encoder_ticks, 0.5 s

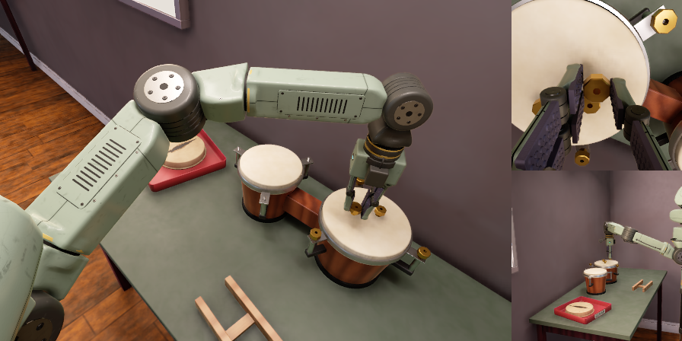R joints 19 114 95 71 66 93 -80, 567 -499 227, 1 -1 -100, 15 99 0, 24. Torso joints 620. Base. Camera 121 -303 697, 74 4 -68, 12 -99 7
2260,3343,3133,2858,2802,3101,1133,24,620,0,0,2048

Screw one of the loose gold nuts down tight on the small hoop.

2027,3313,3023,3069,2832,3118,946,18,621,0,0,2048
